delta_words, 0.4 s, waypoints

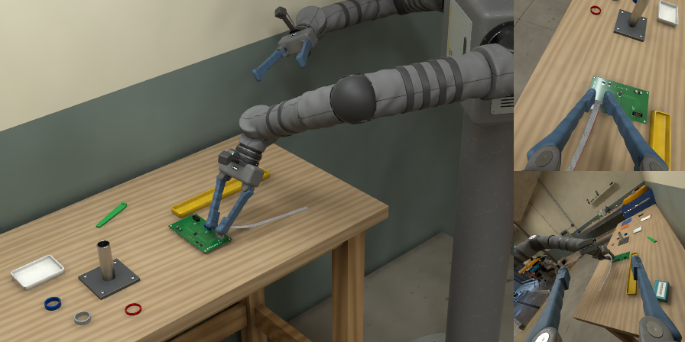R 12 892 2031, -39 11 -91, -82 41 40, 124. L -146 1108 1640, -44 80 -41, -72 -3 70, 16. Camera 1151, -3 51 86, 100 5 0

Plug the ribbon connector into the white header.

R right 0 L right 1 down 8 tipaway 0 close 16
